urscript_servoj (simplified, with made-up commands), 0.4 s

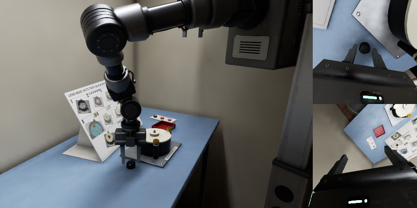R joints 147 -4 -133 104 -30 45 -159, 457 -21 488, 0 0 -100, 0 100 0, 110. L joints 66 68 -121 108 -39 -23 -95, 303 464 30, 0 0 -100, -59 -81 0, 45. Torso joints 925. Base. Camera -319 885 479, 72 -63 -29, -65 -76 2
right: servoj([2.5602, -0.0781, -2.3262, 1.8185, -0.5233, 0.7809, -2.7771])
right: rq_move(0)
left: servoj([1.1466, 1.1912, -2.1179, 1.8822, -0.6762, -0.4036, -1.6601])
left: rq_move(152)
set_torso([0.925])
set_base([0.000, 0.000, 0.0000])

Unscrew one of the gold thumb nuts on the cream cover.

right: servoj([2.5549, -0.0783, -2.3307, 1.8150, -0.5225, 0.7795, -2.7814])
left: servoj([1.3426, 1.1381, -2.1054, 2.0109, -0.9048, -0.3821, -1.9138])
left: rq_move(175)
set_torso([0.926])
set_base([0.000, 0.000, 0.0003])
